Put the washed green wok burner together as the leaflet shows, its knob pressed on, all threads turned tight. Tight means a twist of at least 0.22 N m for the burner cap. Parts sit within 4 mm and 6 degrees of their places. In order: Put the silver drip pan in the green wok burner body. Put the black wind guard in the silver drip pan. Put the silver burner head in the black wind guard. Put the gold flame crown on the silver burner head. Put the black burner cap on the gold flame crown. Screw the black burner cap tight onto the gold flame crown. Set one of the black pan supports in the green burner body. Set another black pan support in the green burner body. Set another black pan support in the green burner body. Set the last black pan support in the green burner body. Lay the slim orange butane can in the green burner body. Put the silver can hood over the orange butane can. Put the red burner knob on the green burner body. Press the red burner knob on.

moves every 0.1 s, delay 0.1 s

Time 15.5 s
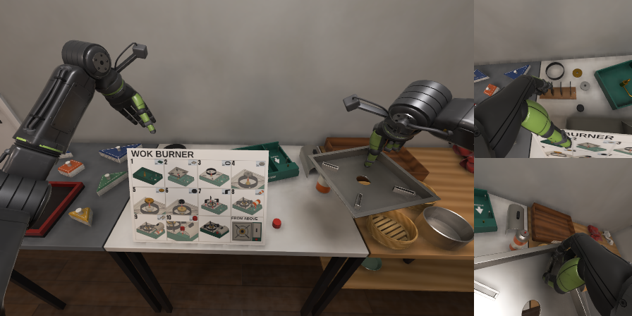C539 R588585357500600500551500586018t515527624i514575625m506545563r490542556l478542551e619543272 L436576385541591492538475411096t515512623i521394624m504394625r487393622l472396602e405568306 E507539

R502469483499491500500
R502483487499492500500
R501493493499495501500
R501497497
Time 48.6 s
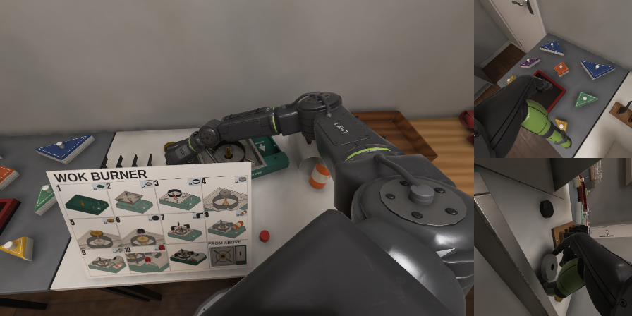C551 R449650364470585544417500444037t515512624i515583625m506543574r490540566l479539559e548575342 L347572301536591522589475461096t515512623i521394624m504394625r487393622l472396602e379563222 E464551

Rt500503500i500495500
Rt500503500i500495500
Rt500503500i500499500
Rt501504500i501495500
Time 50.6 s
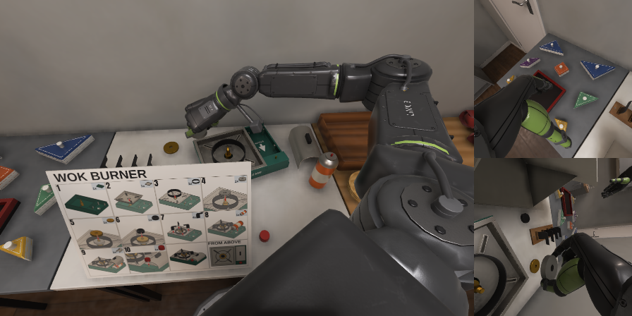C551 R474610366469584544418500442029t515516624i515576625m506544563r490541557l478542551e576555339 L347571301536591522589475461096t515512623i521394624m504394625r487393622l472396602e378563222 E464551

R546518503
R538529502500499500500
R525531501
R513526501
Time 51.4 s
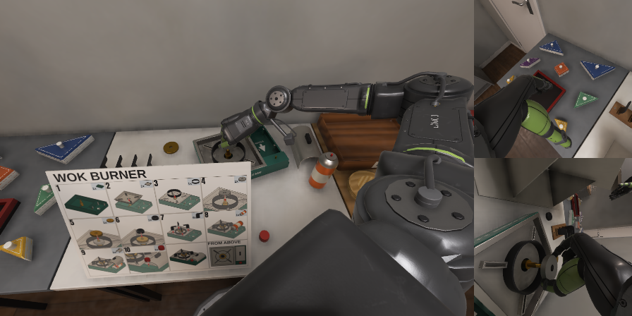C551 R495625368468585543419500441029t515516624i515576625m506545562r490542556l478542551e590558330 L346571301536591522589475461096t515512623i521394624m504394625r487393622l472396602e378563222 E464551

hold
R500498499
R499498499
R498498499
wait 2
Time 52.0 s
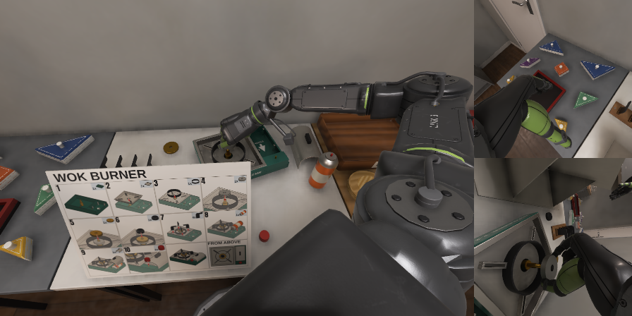C551 R494625368468585543419500441029t515516624i515576625m506545562r490542556l478542551e590558330 L346571301536591522589475461096t515512623i521394624m504394625r487393622l472396602e378563222 E464551

hold
R500506498
R499513499
R499516499501499500500
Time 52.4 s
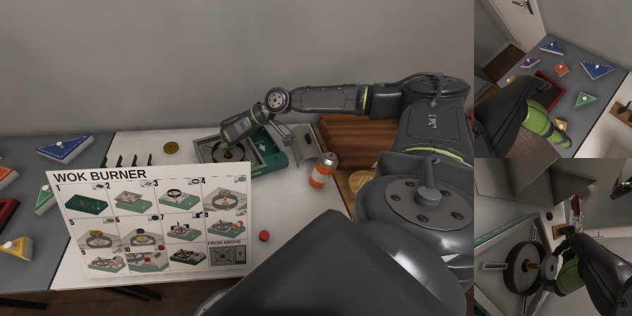C551 R494627368468585543419500441029t515516624i515576625m506545562r490542556l478542551e590559331 L346571301536591522589475461096t515512623i521394624m504394625r487393622l472396602e378563222 E464551

R500515500
R500515499e495503503
R500514499
R500512499
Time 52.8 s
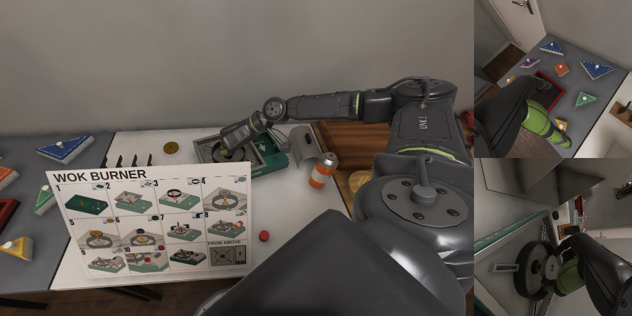C551 R494634368468584543420500440029t515516624i515576625m506545562r490542556l478542551e588561332 L346571301536591522589475461096t515512623i521394624m504394625r487393622l472396602e378563222 E464551

R501510498
R501505499
hold
R500500499
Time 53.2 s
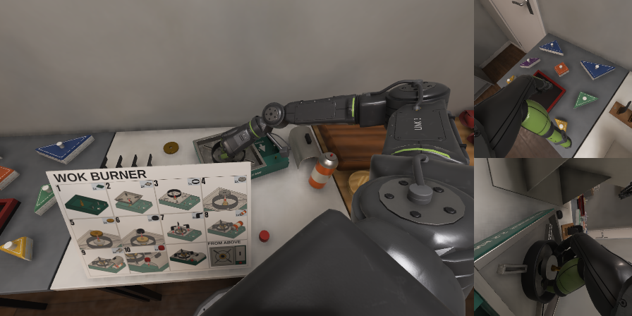C551 R494638368468584543420500440029t514516624i515576625m506545562r490542556l478542551e587563332 L346571301536591522589475461096t515512623i521394624m504394625r487393622l472396602e378563222 E464551

hold
Rt503523495i503479495r500501500
Rt501508499i501493499
Rt500499500i500501500r500499500
Rt500497500i500503500r500499500
Rt500495500i500504500
Rt501491500i500509500m500499505r500500503l500499501
Rt501494500i500507500m500498507r500499504l500498505
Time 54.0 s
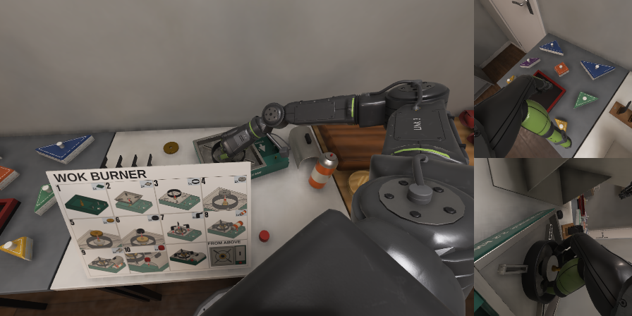C551 R494638368468584543420500440034t514513624i515579625m506545562r490542556l478542551e586563332 L346571301536591522589475461096t515512623i521394624m504394625r487393622l472396602e378563222 E464551

Rt501497500i500504500m500499508r500499507l500499504
R500497499t501501500m500500506
R500488499i500499500m500500505r500500504l500500502
R498478500500501500500
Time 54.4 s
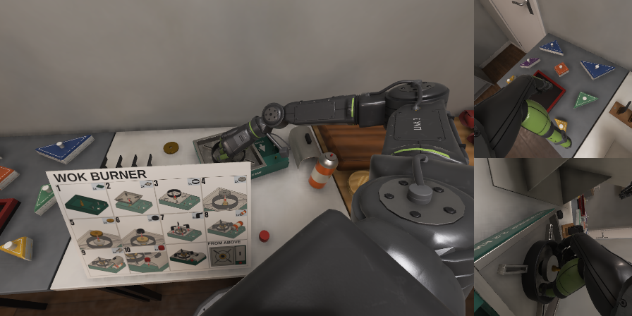C551 R494638368468584543420500440042t515507624i514586625m506544571r490540563l478540555e586563332 L346571301536591522589475461096t515512623i521394624m504394625r487393622l472396602e378563222 E464551

R484475503500503500500r500500502l500500502
R468477507500506500500t500495500i501505500
R456484510499507500500l501500502e466497520
R451492512500507500500i500505500l501499502e458496522
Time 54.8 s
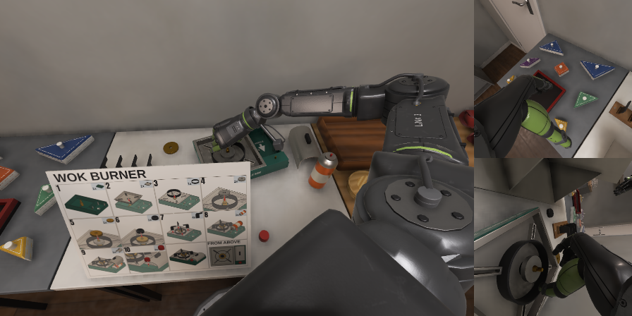C551 R487629370470584544417500444042t515507624i515586625m506543574r490540565l478540558e583560335 L346571301536591522589475461096t515512623i521394624m504394625r487393622l472396602e378563222 E464551

R449499512500507500500
R450503512500507500500
R451507511500507500500t500499500
R452511511500507501500
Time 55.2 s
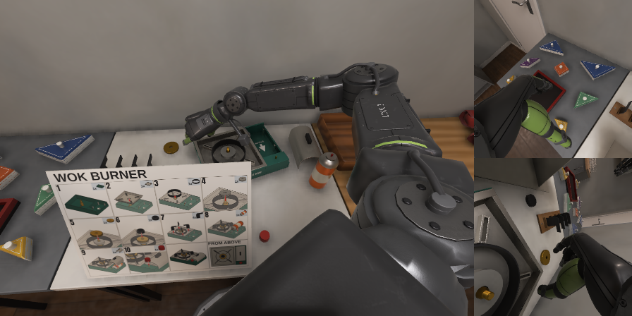C551 R465628375475585546412500453049t515504624i515591625m506544574r490540566l479539559e564560343 L347571301536591522589475461096t515512623i521394624m504394625r487393622l472396602e379563222 E464551

R454517511500507501500
R457520510501508501500e447511501
R466521507500507500500e456510497
R477518505500505500500
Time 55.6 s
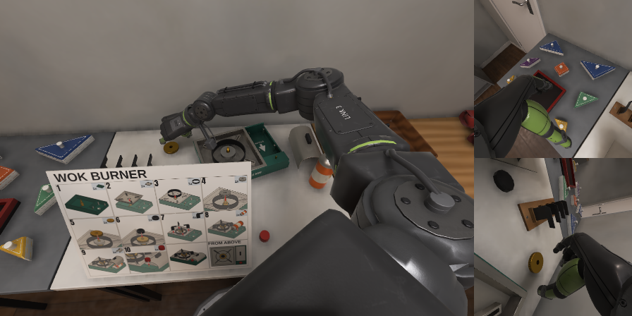C551 R445635381480585549407500463049t515503624i515591625m506544574r490540566l479539559e542564345 L347571301536591522589475461096t515512623i521394624m504394625r487393622l472396602e379563222 E464551

R490512502
R499503500501501501500
hold
hold
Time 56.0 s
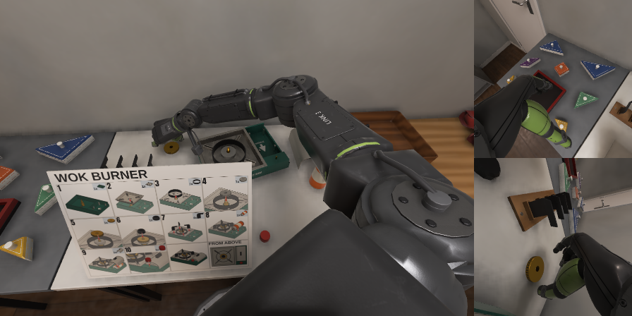C551 R439641382482585550406500467049t515503624i515591625m506544574r490540566l479539559e534567344 L347572301536591522589474461096t515512623i521394624m504394625r487393622l472396602e379563222 E464551

hold
hold
hold
R502500498
hold
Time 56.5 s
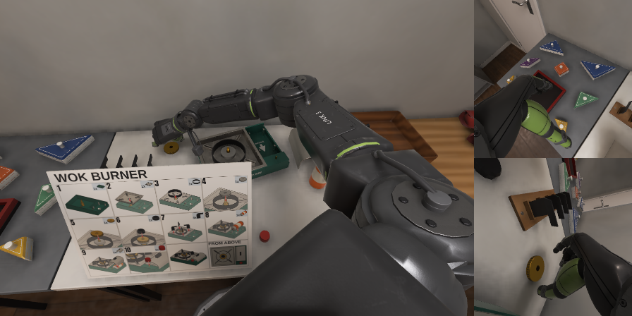C551 R439641383482585550406499467049t515503624i515591625m506544574r490540566l479539559e534567344 L347572301536591522589474461096t515512623i521394624m504394625r487393622l472396602e379563222 E464551

hold
hold
R500506501
R499514504
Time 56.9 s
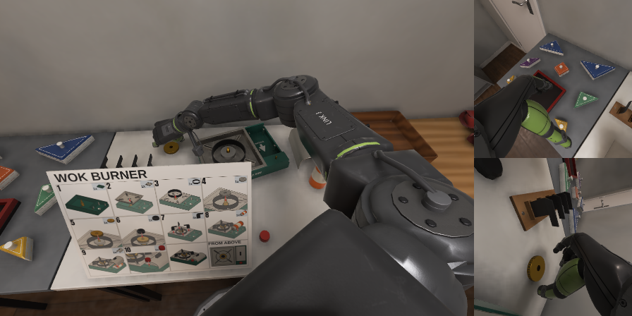C551 R439641382482585550406499467049t515503624i515591625m506544574r490540566l479539559e534567344 L347572301536591522589475461096t515512623i521394624m504394625r487393622l472396602e379563222 E464551

R499517504
R499516504
R500513503501500500500
R501510502
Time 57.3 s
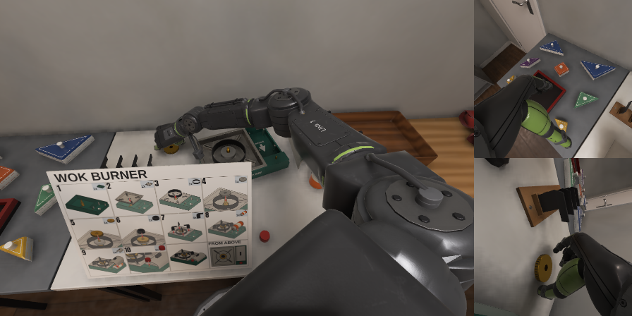C551 R438648384482585550406499467049t515503624i515591625m506544574r490540566l479539559e531574342 L347572301536591522589475461096t515512623i521394624m504394625r487393622l472396602e379563222 E464551

R500505501
hold
hold
Rt501505500i500494500
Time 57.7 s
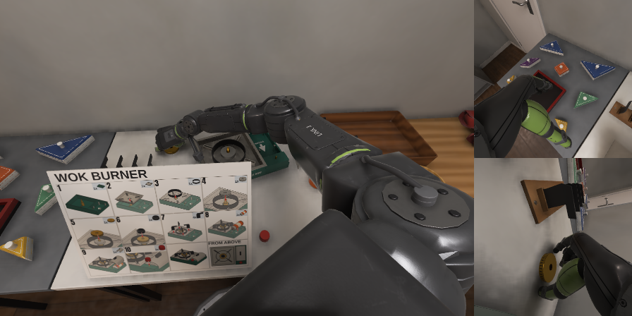C551 R438651386482584551406500467050t514502624i515591625m506544574r490540566l479539559e529577341 L347572301536591522589475461096t515512623i521394624m504394625r487393622l472396602e379563222 E464551

hold
hold
Rt502506500i501494500
Ri501494500
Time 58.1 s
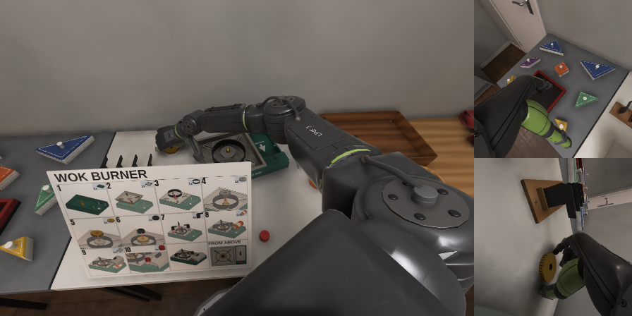C551 R437651386482584551406500467046t513505624i514587625m506544574r490540566l479539559e529577341 L347572301536591522589475461096t515512623i521394624m504394625r487393622l472396602e379563222 E464551

Rt502506500i501494500
Rt502506500i501494500
Ri501494500
Rt502505500
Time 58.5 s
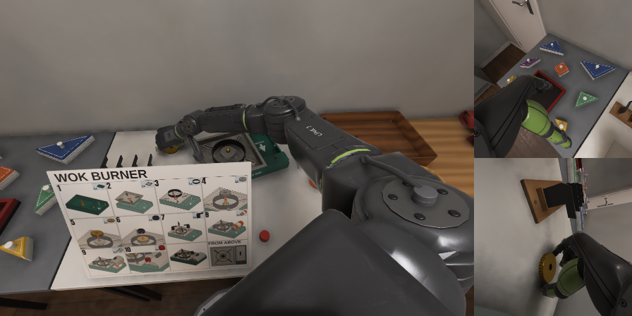C551 R437651386482584551406500467038t513509624i515581625m506544574r490540566l479539559e529577341 L347572301536591522589475461096t515512623i521394624m504394625r487393622l472396602e379563222 E464551

Ri501495500
Rt501505500i500495500
hold
Rt502501500i501499500
Rt502508500i501492500m500500499r500500499l500500499
Rt503516499i502484498m500500497r500500497l500500497
Rt503521497i503479496l501500497
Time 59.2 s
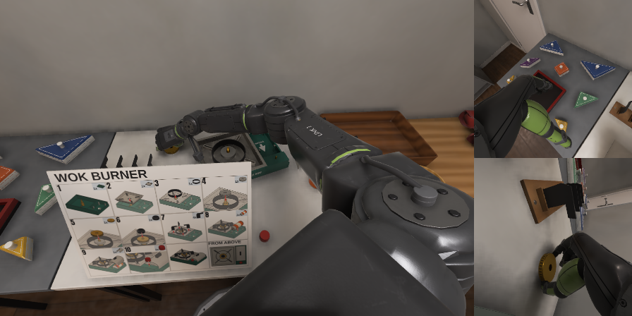C551 R437651386482584551406499467034t513512624i515579625m506544574r490540566l479539559e529577341 L347572301536591522589475461096t515512623i521394624m504394625r487393622l472396602e379563222 E464551

R503500499m500500497r500500497
R506493501500501500500t503522497i503479496m500500497r500500497l501501498
R511484504500502500500m500500497l500500498
R522474512500504500500m500500497r500500497l500500498e518478509
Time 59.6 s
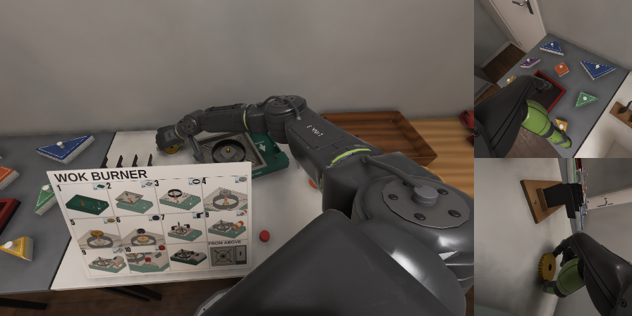C551 R438650386482585551405500468031t514514624i516577625m506544570r490540562l479539556e530576341 L347572301536591522589474461096t515512623i521394624m504394625r487393622l472396602e379563222 E464551

R534471516500507500500m500500497r500500497l500500498
R541470516500508500500
R544472511499508500500m500500497r500501498l500501498
R546473505499509500500
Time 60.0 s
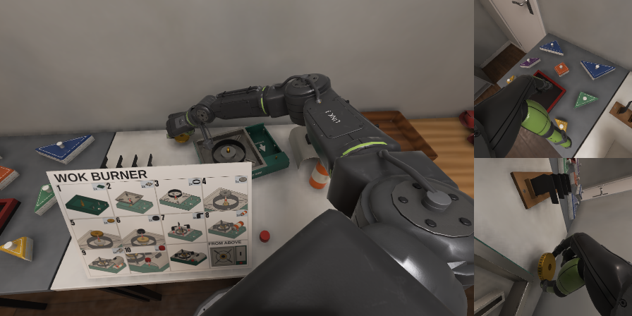C551 R451639392487584552403500476031t515514624i516577625m506544566r491540559l479540553e542565345 L347572301536591522589474461096t515512623i521394624m504394625r487393622l472396602e379563222 E464551

R547475499500509500500
R547477491500509500500m500501498r499501498l500501499
R546480484500510499500
R544484476500511499500
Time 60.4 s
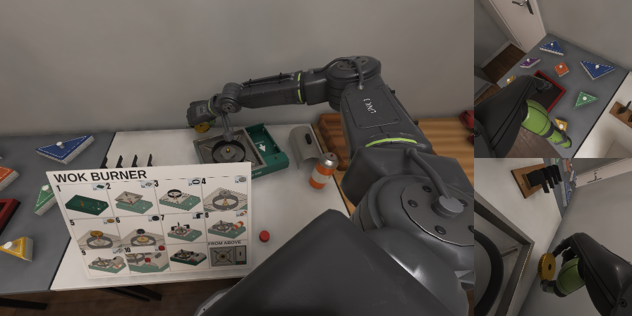C551 R471629393494584553401500489031t515514624i516577625m506544564r490541557l479541552e562557344 L347572301536591522589474461096t515512623i521394624m504394625r487393622l472396602e379563222 E464551

R540489469499511500500r500502499
R534496462499510500500
R526502458500510500500
R516505462500509500500
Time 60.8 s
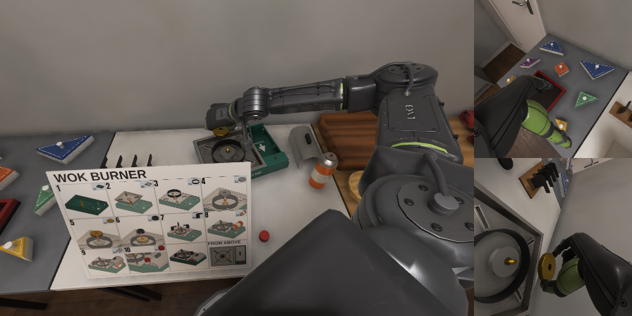C551 R489624380503585553400500505032t515514624i516577625m506545563r490543556l478541551e581557336 L346571301536591522589475461096t515512623i521394624m504394625r487393622l472396602e378563222 E464551

R508505470500506500500e504501497
R503503483
R501500494500501500500
hold
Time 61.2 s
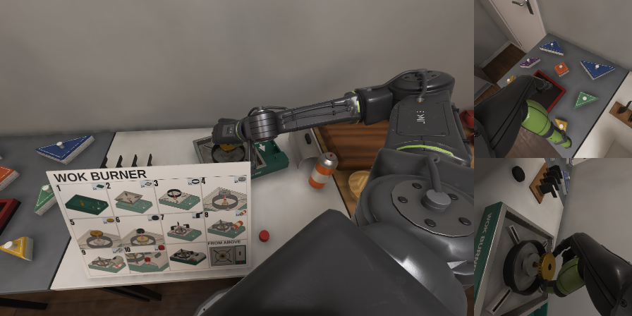C551 R494626368507584553401500514032t515514624i516577625m506545563r490543556l478541551e585558334 L346571301536591522589475461096t515512623i521394624m504394625r487393622l472396602e378563222 E464551

hold
R499504501500500499500
R497509503
R498510502500500499500
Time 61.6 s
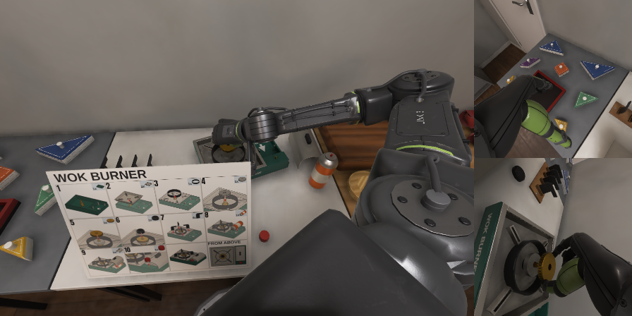C551 R494627368508584553401500515032t515514624i516577625m506545563r490543556l478541551e585558334 L346571301536591522589475461096t515512623i521394624m504394625r487393622l472396602e378563222 E464551

R500509500
R500509499
R500508499
R501507499
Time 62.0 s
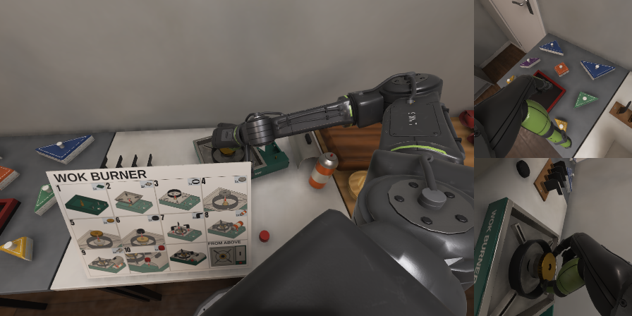C551 R493632369509584553401501515032t515514624i516577625m506545563r490543556l478541551e583560335 L346572301536591522589475461096t515512623i521394624m504394625r487393622l472396602e378563222 E464551

R501506499
R500503499
hold
hold
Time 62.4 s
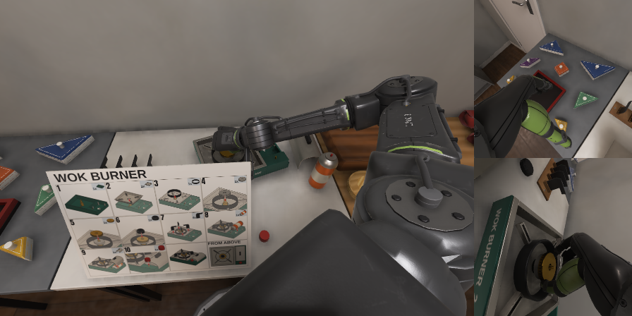C551 R493634369509584553401501515032t515514624i516577625m506545563r490543556l478541551e582562335 L346572301536591522589475461096t515512623i521394624m504394625r487393622l472396602e378563222 E464551

Rt500516498i501484498
R501500500t500505500i500494500
Rt500499500i500501500
Rt500497500i500503500
Rt501496500i501505500
Rt501491500i500510500m500499505r500498504l500499502
Rt501493500i500508500m500498507l500498505
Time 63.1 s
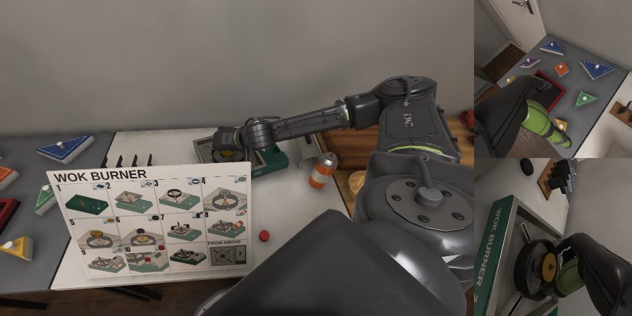C551 R493635369509584553401501515037t514511624i515581626m506545563r490543556l478541551e582562335 L346572301536591522589475461096t515512623i521394624m504394625r487393622l472396602e378563222 E464551

Rt500496500m500498508r500498507l500499504
R500497498m500500506r500500504
R500490499t500501500m500501504r500500504l501500502
R501484499m500501503
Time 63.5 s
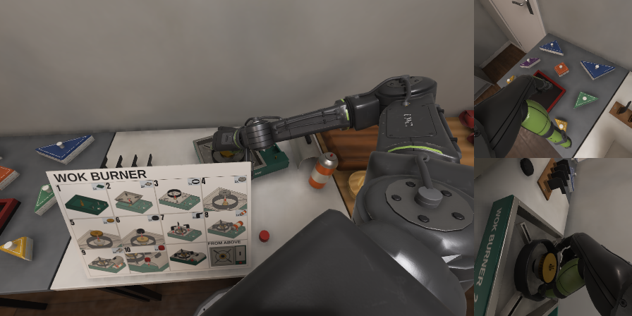C551 R493635369509584553401501515046t515504625i515588626m506542571r490541562l478540556e582562335 L346571301536591522589475461096t515512623i521394624m504394625r487393622l472396602e378563222 E464551

R501487499r500500502l500500502
Rr500500502l500500502
hold
Rr500499501
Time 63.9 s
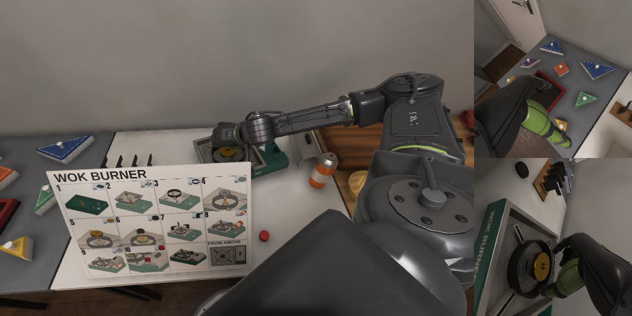C551 R493630369509584553401501515046t515505625i515589626m506543574r490541565l478540558e584560335 L346572301536591522589475461096t515512623i521394624m504394625r487393622l472396602e378563222 E464551

Rl500499501
hold
hold
R500499499
Rl501500500
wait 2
Rt500499500i500501500m500500501
Rt500496500i502505500m499501511
Rt500490500i505511500m499513533
Rt500486499i506515499m499544547
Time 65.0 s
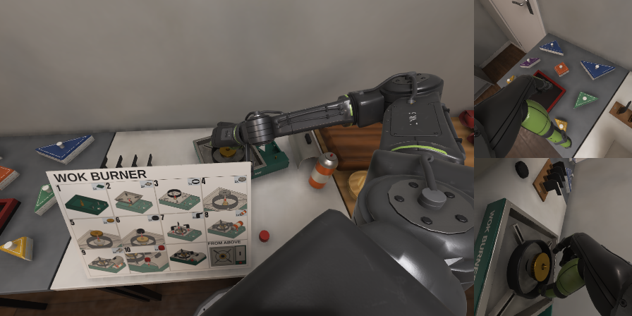C551 R493630369509584553401501515046t515505625i515589626m506543575r490540566l479539559e583560335 L346572301536591522589475461096t515512623i521394624m504394625r487393622l472396602e378563222 E464551

Rt500487498i506510499m501557537
Ri504506499m501547517
Rm501526502
hold
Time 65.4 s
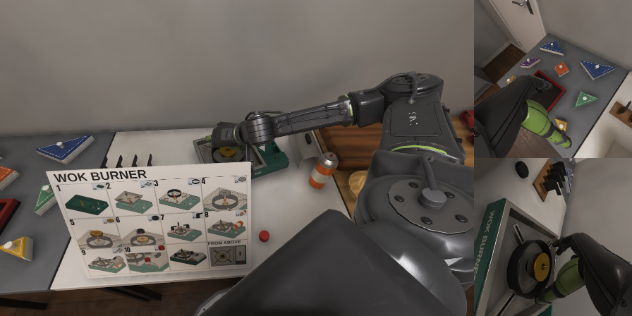C551 R493630369509584553401501515096t515489623i523605625m506597626r490540566l479539559e583560335 L346572301536591522589475461096t515512623i521394624m504394625r487393622l472396602e378563222 E464551

hold
Rm500501500
R497498501499499500500t500515502i500490501m500490500
R489495504498495500500t500518502i500488501m500488500
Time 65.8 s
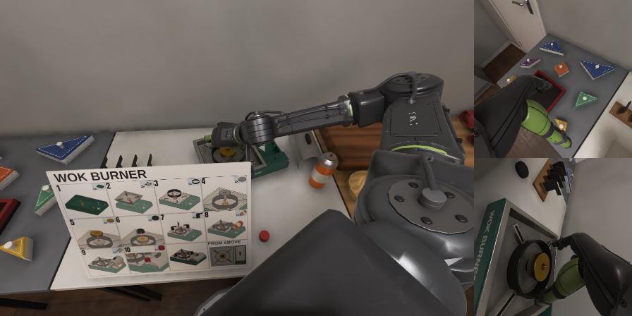C551 R493630369509584553401501515096t515488623i524605625m506607625r490540566l479539559e583560335 L346572301536591522589475461096t515512623i521394624m504394625r487393622l472396602e378563222 E464551

R479492506496491500500t500516501i500488500m500489500
R468491507493488500500t500511500i500491499m500488500
R461490505491485500500t500505500i500490500m500488500
R458491501490484500500t500507500i500489500m500488500
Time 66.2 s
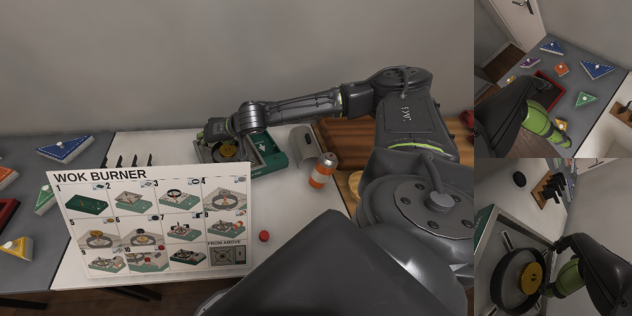C551 R484628372503588548400502503069t515507625i524590625m506592625r490540566l479539559e577558338 L346571301536591522589475461096t515512623i521394624m504394625r487393622l472396602e378563222 E464551

R458494496491484500500i500495500m500495500
R460497491491484499500i500496500m500495500
R462499487491483498500t500499500i500499500m500499500
R464502482491483497500t500506499i500495499m500495499r500500499l500500499
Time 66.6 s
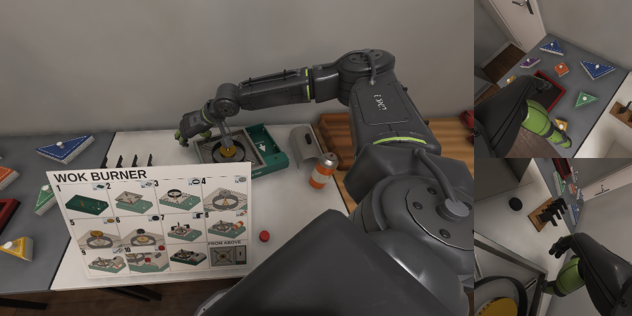C551 R465626370494594535402502479053t515513625i524581625m506582625r490540566l479539559e561554344 L347572301536591522589475461096t515512623i521394624m504394625r487393622l472396602e379563222 E464551

R466505476491483497500t500502500i500499500m500498500r499500500l500501500
R470507473491483497500t500501500m500499500r500500501
R474509470491484496500m500501500r500500501l500500501e461515499
R478512467492484495500i500501500e462512497
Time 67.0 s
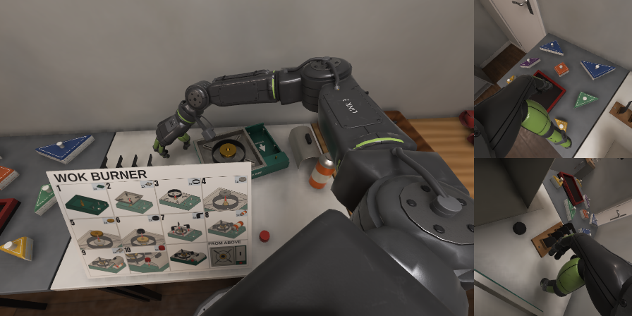C551 R450629361491598519411501454048t515515624i524578625m506578625r490540566l479539559e544559346 L347572301536591522589475461096t515512623i521394624m504394625r487393622l472396602e379563222 E464551

R483513465493483495500e465513495
R489515463493483494500e469514493
R493515464493485494500e474513492
R498513469495488495500e479511494
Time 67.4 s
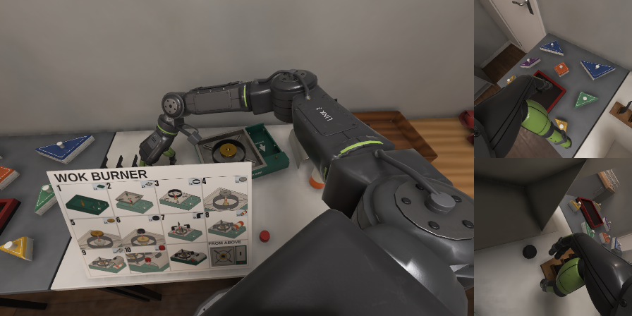C551 R442635345496600506426501433050t515515624i524579625m506579625r490540566l479539560e530565344 L347572301536591522589475461096t515512623i521394624m504394625r487393622l472396602e379563222 E464551

R501509478497492497500e487507496
R503504490498496498500
hold
R501499500
